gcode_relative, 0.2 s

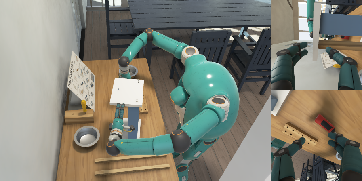R 442 -266 172, -9 -10 -99, 63 -78 3, 62, tips 0 -40 146, 12 38 146, -12 39 146. L 508 135 368, -22 -98 0, 0 0 -100, 49, tips 0 33 145, 12 -33 147, -12 -32 147. Base. Camera 566 958 1283, -11 -72 -68, -99 12 4

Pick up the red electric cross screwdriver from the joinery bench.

T1 G91 G1 X6.1 Y-9.1 Z-20.0 A-0.5 B0.8 C12.3 S62.3
T2 G91 G1 X0.0 Y0.0 Z0.0 A0.0 B0.0 C0.0 S48.7
